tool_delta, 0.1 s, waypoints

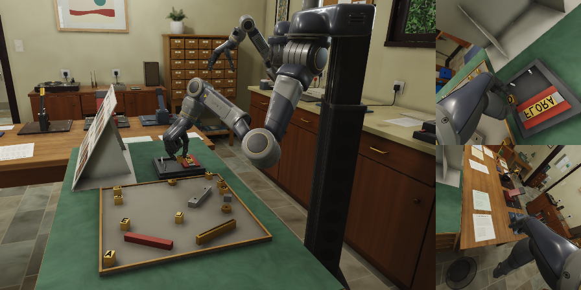R 20 135 1558, 0 100 0, -96 0 29, 96, tips 15 -12 123, 21 106 124, 4 106 125, -13 107 122, -28 104 102. L -126 380 1001, 18 98 6, 93 -19 31, 8, tips 15 -31 124, 16 -62 125, 7 -45 63, -10 -42 56, -22 -42 51. Base. Camera 446, 1 32 95, 100 -2 0

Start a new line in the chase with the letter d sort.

R500500500500500499500t500500500 L500500502500500500492t501487496i502514496m500500500r501501500l501501501 B500499500
